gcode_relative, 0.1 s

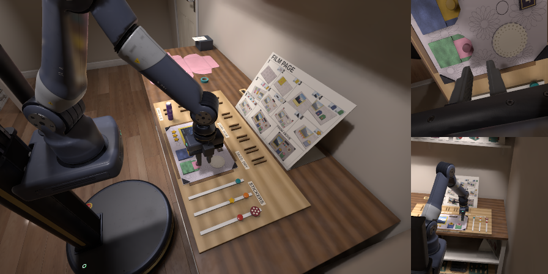R 445 -181 73, 0 1 -100, 100 1 0, 24. Base. Camera 307 -550 594, 25 65 -72, 94 -35 1

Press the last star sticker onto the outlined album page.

G91 G1 X8.4 Y-25.3 Z0.7
